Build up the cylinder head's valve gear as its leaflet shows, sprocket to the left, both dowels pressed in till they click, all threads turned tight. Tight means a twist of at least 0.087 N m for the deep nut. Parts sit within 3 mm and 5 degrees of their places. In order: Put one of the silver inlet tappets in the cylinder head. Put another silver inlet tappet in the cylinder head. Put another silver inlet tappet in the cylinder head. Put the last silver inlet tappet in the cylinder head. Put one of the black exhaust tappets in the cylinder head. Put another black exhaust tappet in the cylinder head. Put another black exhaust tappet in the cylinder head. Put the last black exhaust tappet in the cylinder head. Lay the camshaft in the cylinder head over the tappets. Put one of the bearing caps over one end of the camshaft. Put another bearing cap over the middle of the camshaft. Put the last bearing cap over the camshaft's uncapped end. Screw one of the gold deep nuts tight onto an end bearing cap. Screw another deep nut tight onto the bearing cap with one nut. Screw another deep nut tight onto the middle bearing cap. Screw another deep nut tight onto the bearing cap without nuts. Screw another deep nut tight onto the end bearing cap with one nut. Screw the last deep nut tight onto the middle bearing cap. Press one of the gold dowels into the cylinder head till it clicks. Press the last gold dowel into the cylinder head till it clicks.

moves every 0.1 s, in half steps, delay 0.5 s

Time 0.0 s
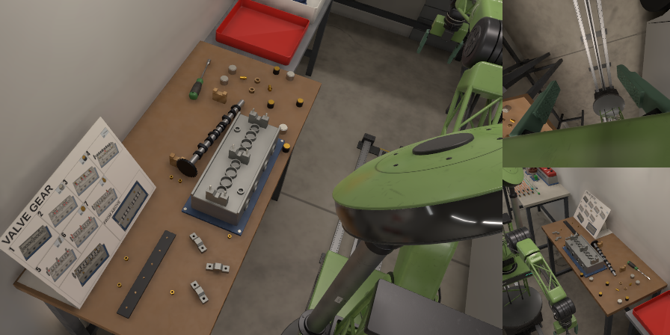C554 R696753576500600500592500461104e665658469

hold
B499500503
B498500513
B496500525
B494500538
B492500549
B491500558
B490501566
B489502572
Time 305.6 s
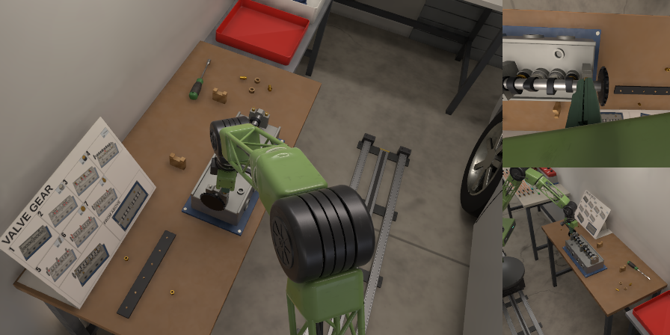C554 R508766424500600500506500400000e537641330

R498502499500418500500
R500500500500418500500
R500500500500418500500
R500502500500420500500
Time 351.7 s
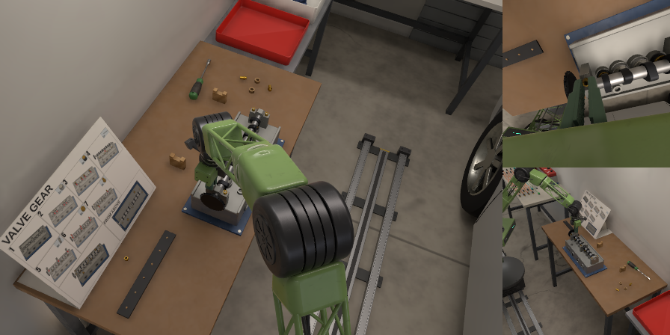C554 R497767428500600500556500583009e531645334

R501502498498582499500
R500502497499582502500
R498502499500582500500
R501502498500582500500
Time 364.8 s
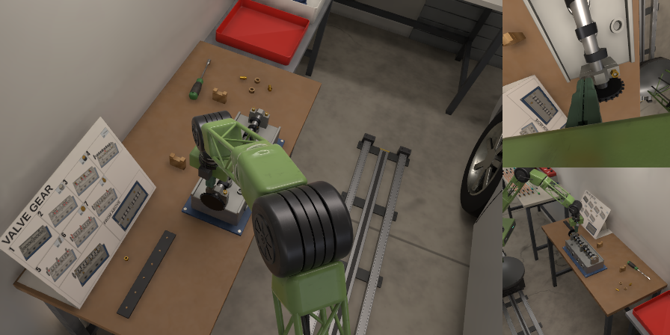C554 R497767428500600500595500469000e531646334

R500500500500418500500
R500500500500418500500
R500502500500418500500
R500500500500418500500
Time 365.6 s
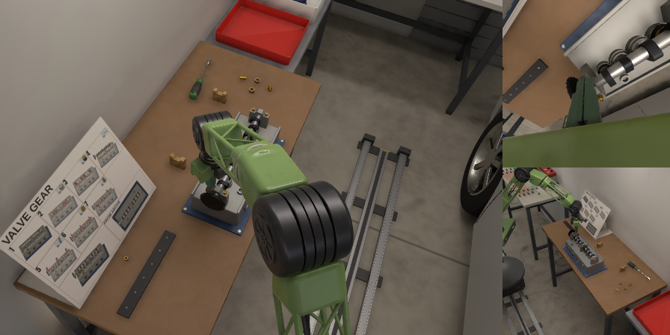C554 R497767428500600500560500580000e531646334

R500500500501418498500
R500500500500418500500
R500500500500418500500
R500500500500418500500
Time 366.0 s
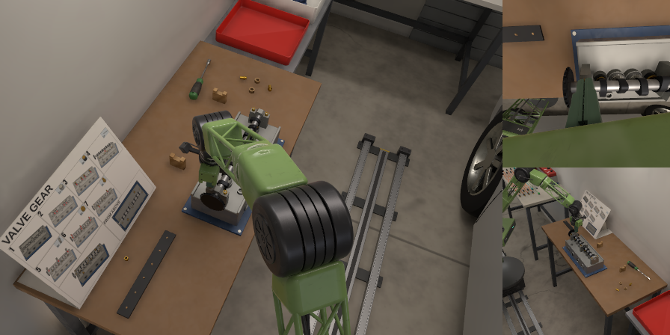C554 R497767428500600500502500600000e531646334

R498500499500418500500
R500500500500418500500
R500500500500418500500
R500500500500418500500
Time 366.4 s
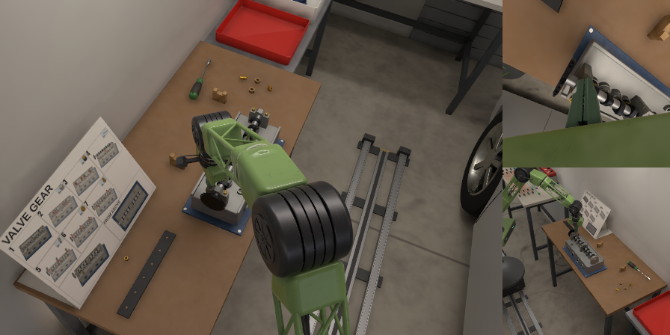C554 R497767428500600500437500578000e531646334

R500500500500418500500
R500502500500428500500
R500508500500460500500
R500510500500498500500
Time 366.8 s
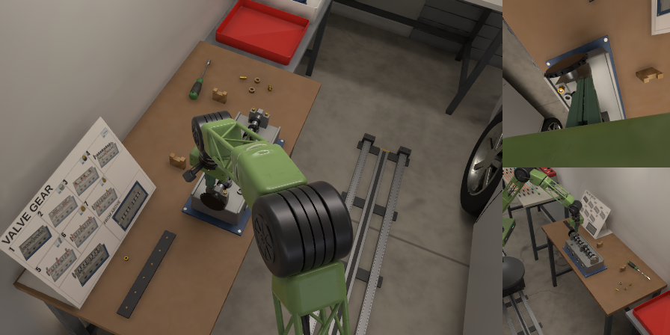C554 R497767428500600500406500534000e531646334

R500508500500540500500
R500508500500570500500
R500508500500582500500
R500508500500584500500
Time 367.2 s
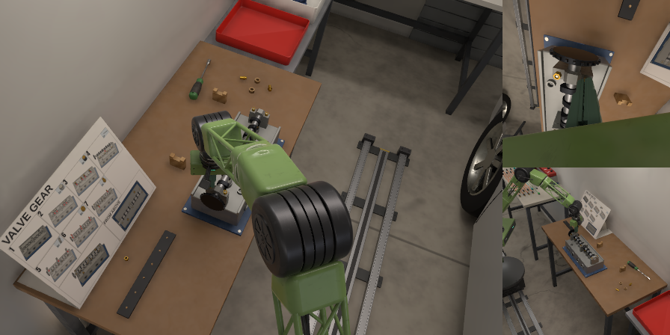C554 R497767428500600500401500487000e531646334

R500508500500584500500
R500510500500584500500
R500510500499584502500
R498510499499584502500
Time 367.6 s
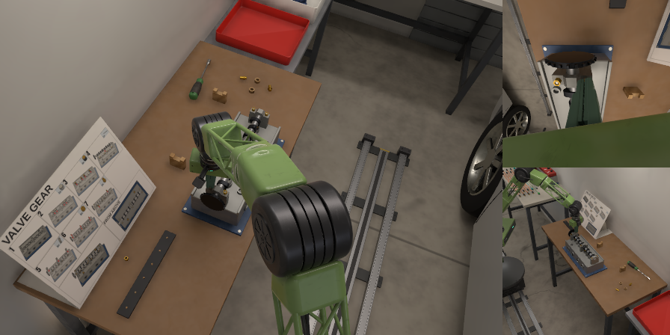C554 R497767428500600500404500528000e531646334

R500510500498584499500
R500512500498584499500
R497512500500584500500
R497512500500586500500
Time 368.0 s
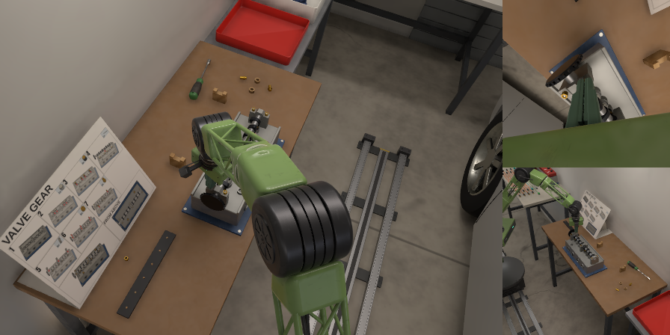C554 R497768428499600500445499583000e531646334

R497512500500584500500
R499512502500584500500
R499512502499584502500
R499512502499584502500
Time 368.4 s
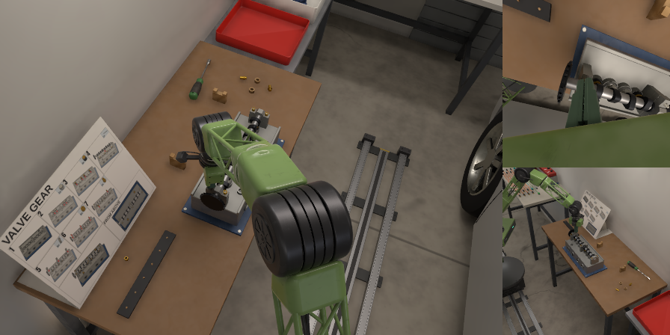C554 R497768428500600500495500600000e531646334

R499512502500584500500
R499512502500584500500
R499512502500584500500
R499512502500584500500
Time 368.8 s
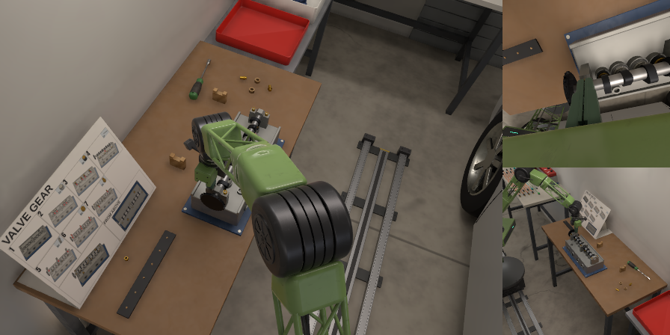C554 R497768428500600500555500584000e531646334

R498512503500584500500
R499512502500584500500
R499512502500584500500
R499512502500584500500
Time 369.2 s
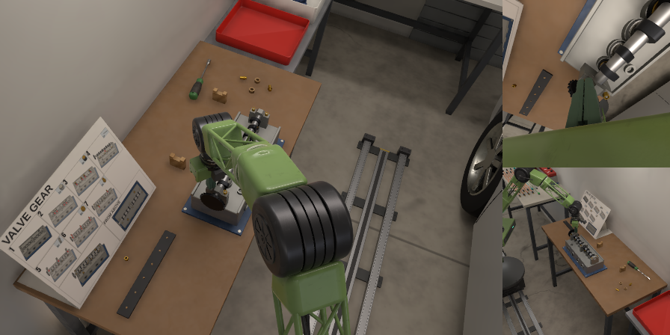C554 R497768428500600500593500537000e531646334

R500512503500584500500
R500512503500586500500
R500512503500586500500
R500512503500584500500
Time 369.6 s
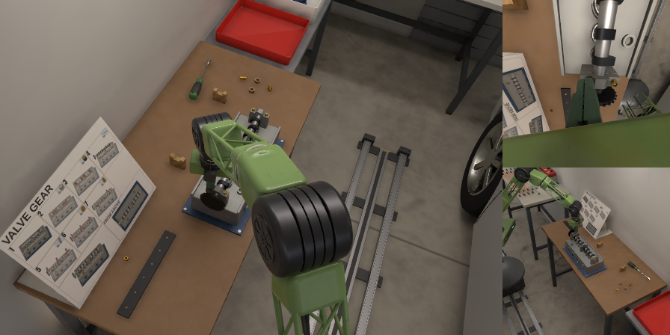C554 R497768428500600500597500476000e531646334

R500512503500584500500
R500512503500584500500
R500512503500584500500
R500512503500584500500
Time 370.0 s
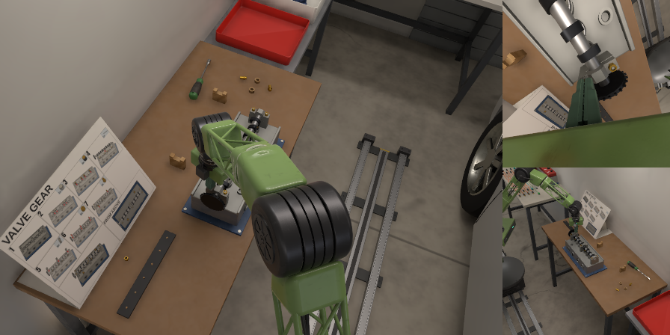C554 R497768428500600500558500419000e531646334

R500512503500584500500
R502512501500584500500
R502512501500584500500
R502512501500584500500
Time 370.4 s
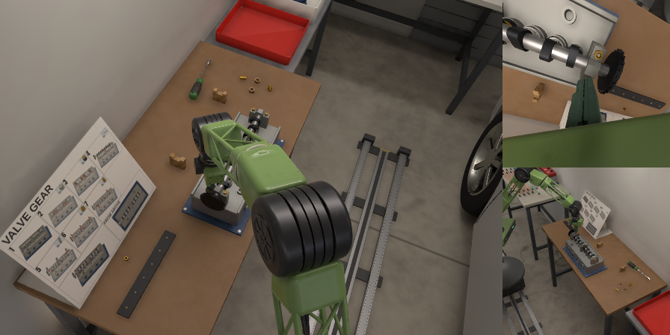C554 R497768428500600500508500400000e531646334

R502512501498584499500
R502512501498568499500
R502512501500536500500
R502512501500512500500
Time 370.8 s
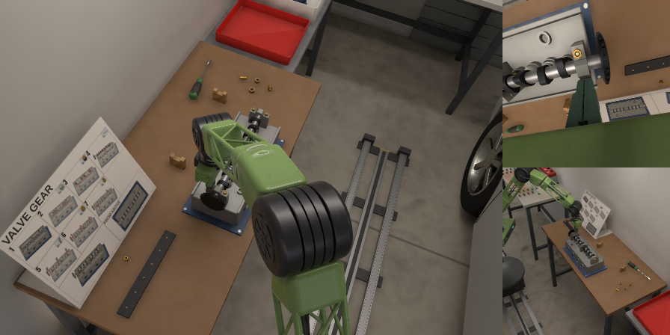C554 R497768428499600500449500414000e531646334

hold
hold
R500504500
R500496500500496500500
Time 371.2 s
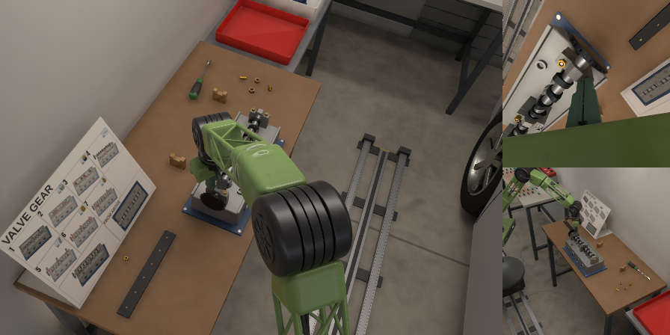C554 R497768428500600500416500445000e531646334

R502494501500466500500
R502496501500436500500
R500500500500422500500
R500500500500418500500
R500500500500418500500
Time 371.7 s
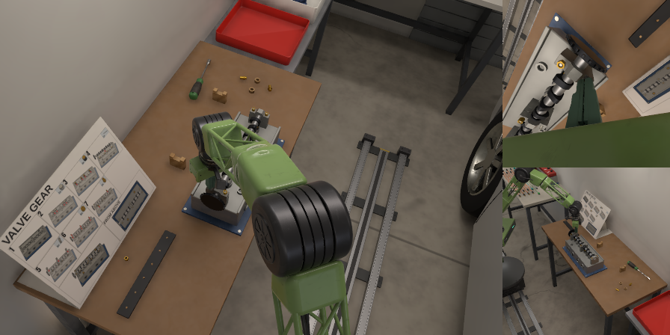C554 R497768428500600500416500446000e531646334

R500502500500418500500
R500500500500418500500
R500500500500418500500
R500500500500418500500
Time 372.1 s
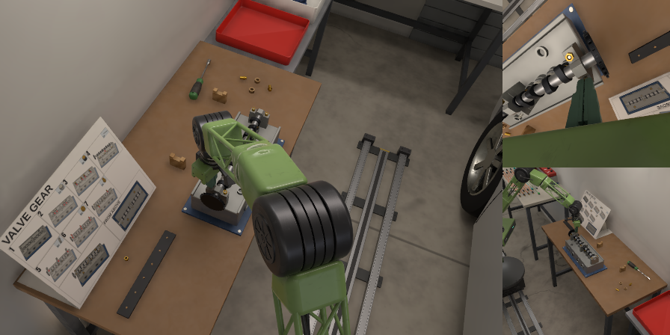C554 R497767428500600500450500413000e531646334

R500500500500418500500
R500500500500418500500
R500500500500418500500
R500500500500418500500
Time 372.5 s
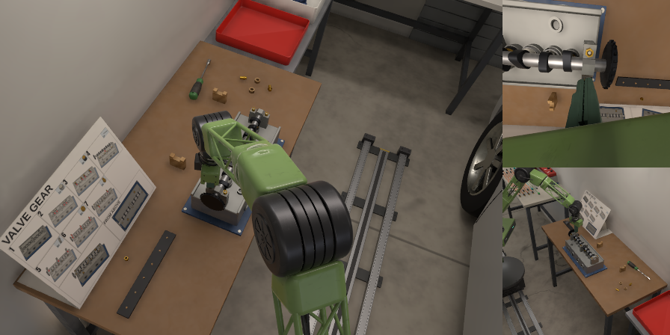C554 R497767428500600500510500401000e531646334

R500500500500420500500
R500500500500420500500
R500500500500418500500
R500500500500418500500
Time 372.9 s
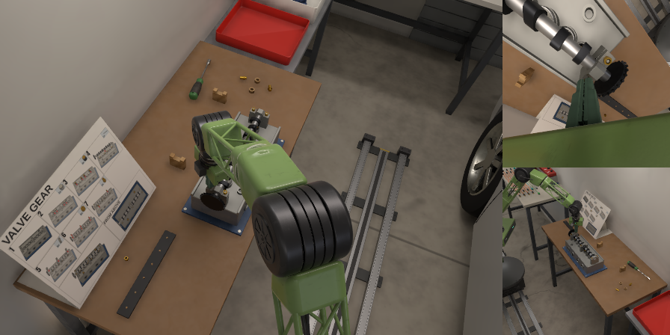C554 R497767428500600500566500425000e531646334

R500502500500418500500
R500500500500418500500
R500500500500418500500
R500500500500418500500
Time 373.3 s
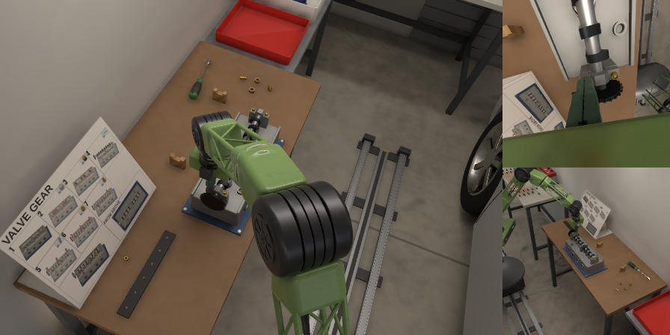C554 R497767428500600500597500477000e531646334

R500500500500418500500
R500500500500418500500
R500500500500418500500
R500500500500418500500
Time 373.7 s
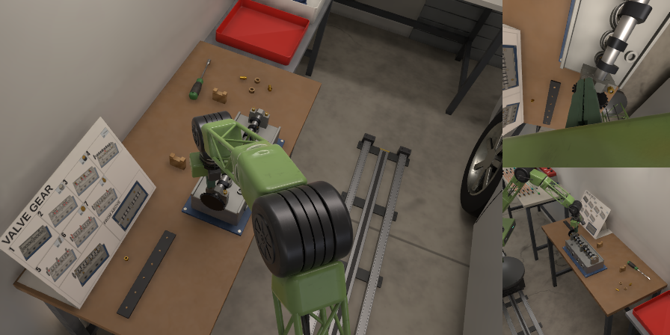C554 R497767428500600500589500545000e531646334

R500500500500418500500
R500500500500418500500
R500500500500420500500
R500500500500420500500
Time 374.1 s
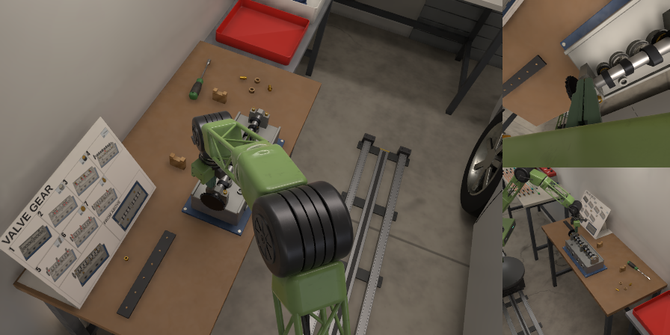C554 R497767428500600500553500585000e531646334

R500500500500418500500
R500500500500418500500
R500500500500418500500
R500500500500418500500
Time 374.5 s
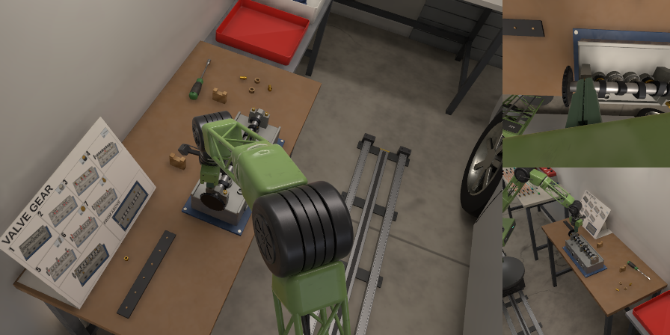C554 R497767428500600500494500600000e531646334

R500502500500418500500
R500500500500418500500
R500500500500418500500
R500500500500418500500
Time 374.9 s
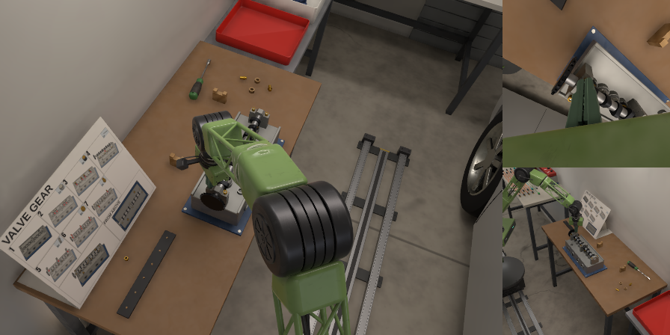C554 R497767428500600500438500578000e531646334

R500502500500428500500
R500508500502460501500
R500510500502498501500
R500508500500540500500
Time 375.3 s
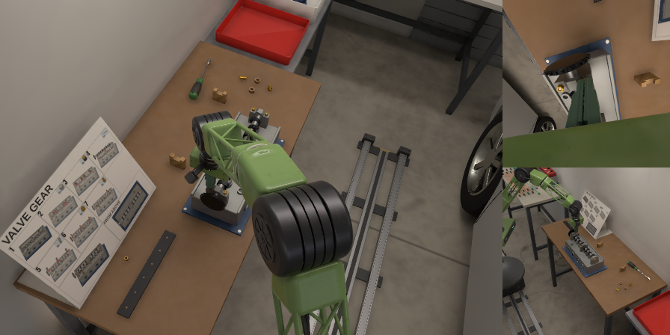C554 R497767428500600500404500527000e531646334

R500508500498570499500
R500508500498582499500
R500508500500584500500
R500508500500584500500
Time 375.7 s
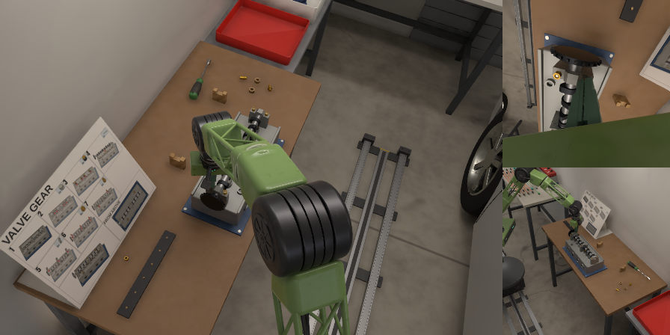C554 R497768428500600500401500487000e531646334

R500510500500584500500
R499510502500584500500
R499510502500584500500
R499510502500584500500
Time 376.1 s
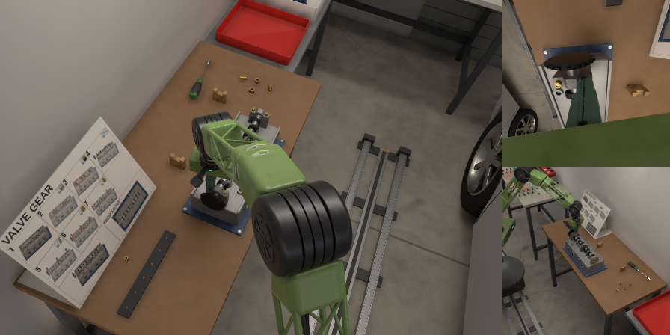C554 R497768428500600500410500543000e531646334

R499512502500584500500
R499512502500584500500
R499512502500584500500
R499512502500584500500
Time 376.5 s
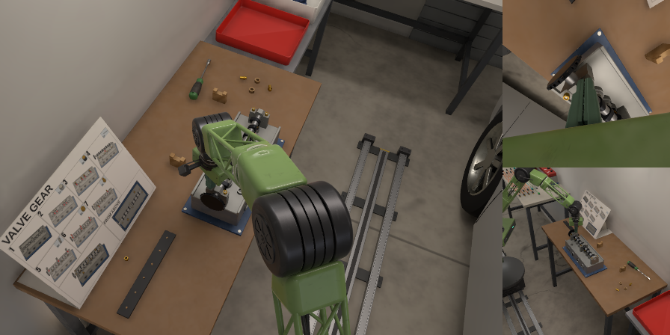C554 R497768428500600500445500583000e531646334

R499512502499584502500
R499512502499584502500
R499512502500584500500
R499512502500584500500
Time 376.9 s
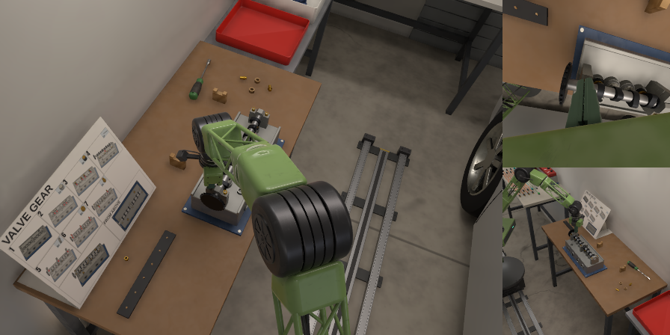C554 R497768428500600500504500600000e531646334

R499512502500584500500
R499512502500584500500
R499512502500584500500
R499512502500584500500
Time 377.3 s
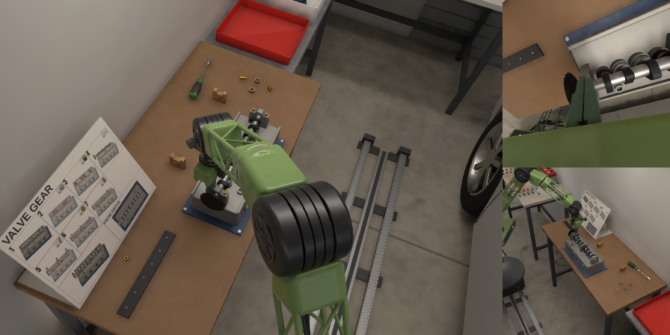C554 R497768428500600500561500579000e531646334

R500512503500584500500
R500512503500584500500
R500512503500584500500
R499512502500584500500
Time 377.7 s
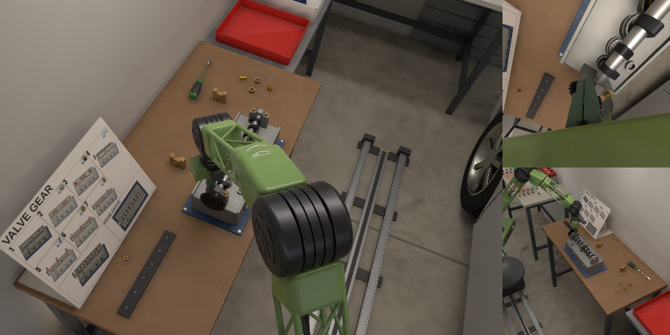C554 R497768428500600500596500529000e531646334

R499512502500584500500
R500512503500584500500
R500512503500584500500
R500512503500584500500
